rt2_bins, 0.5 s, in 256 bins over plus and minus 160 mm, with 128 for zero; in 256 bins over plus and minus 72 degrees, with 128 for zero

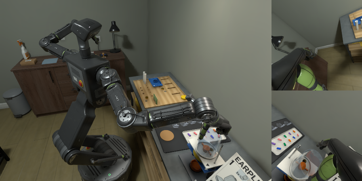R 189 -762 268, 4 0 -100, 93 -37 3, 96, tips 15 -11 123, 24 105 124, 6 105 125, -10 40 66, -22 39 59. L 312 482 386, 0 0 -100, -100 0 0, 96, tips 15 12 123, 21 -106 124, 4 -106 125, -13 -107 122, -28 -104 102. Base. Camera -376 -891 815, 56 62 -55, 73 -68 -3

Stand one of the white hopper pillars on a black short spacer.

0 129 129 136 128 128 128 4 128 136 129 128 121 129 128 122 128 128 128 128 129 128 128 128 128 128 128 128 128 0 128 128 128 128 128 128 128 128 128 128 128 128 128 128 128 128 128 128
